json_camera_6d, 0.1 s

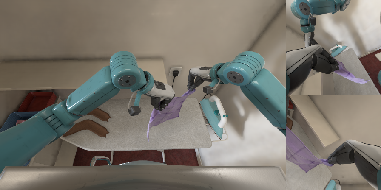R 210 -31 544, 0 58 81, -35 -76 54, 0, tips 16 45 125, 23 52 126, 5 48 126. L 63 44 467, 0 58 81, -96 23 -16, 0, tips 15 -40 124, 21 -48 125, 5 -46 125. Base. Head 0 54. Camera 1698, 0 -58 -81
{"right": {"position": [0.210, -0.031, 0.544], "rotation": [-0.938, 0.284, -0.200, -0.348, -0.763, 0.544], "gripper": 0.000, "thumb": [0.016, 0.045, 0.125], "index": [0.023, 0.052, 0.126], "middle": [0.005, 0.048, 0.126]}, "left": {"position": [0.063, 0.044, 0.467], "rotation": [0.279, 0.779, -0.561, -0.960, 0.228, -0.162], "gripper": 0.000, "thumb": [0.015, -0.040, 0.124], "index": [0.021, -0.048, 0.125], "middle": [0.005, -0.046, 0.125]}, "base": [0.000, 0.000, 0.000], "head": [-0.001, 0.950]}

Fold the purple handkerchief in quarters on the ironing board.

{"right": {"position": [0.208, -0.010, 0.555], "rotation": [-0.922, 0.317, -0.224, -0.388, -0.750, 0.535], "gripper": 0.001, "thumb": [0.019, 0.080, 0.108], "index": [0.018, 0.027, 0.114], "middle": [0.005, 0.036, 0.119]}, "left": {"position": [0.055, 0.023, 0.474], "rotation": [0.354, 0.759, -0.547, -0.935, 0.289, -0.205], "gripper": 0.000, "thumb": [0.019, -0.071, 0.109], "index": [0.018, -0.027, 0.113], "middle": [0.006, -0.036, 0.119]}, "base": [0.000, 0.000, 0.000], "head": [-0.001, 0.950]}
